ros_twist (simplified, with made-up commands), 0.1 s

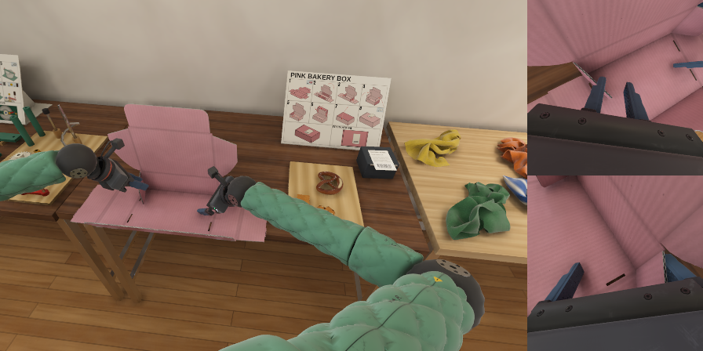R 768 -121 814, 45 60 -66, 89 -36 28, 109. L 741 93 879, 47 -39 -79, -65 -76 0, 30. Base. Camera 128 -333 1528, 73 4 -68, 9 -100 3

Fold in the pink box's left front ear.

right_twist: {linear: {x: -0.001, y: 0.005, z: 0.002}, angular: {x: 0.00, y: 0.00, z: 0.00}}
right_gripper: {position: 0.110}
left_twist: {linear: {x: -0.096, y: 0.197, z: 0.028}, angular: {x: -0.20, y: -0.18, z: -0.02}}
left_gripper: {position: 0.025}
cmd_vel: {linear: {x: 0.000, y: 0.000}, angular: {z: -0.01}}
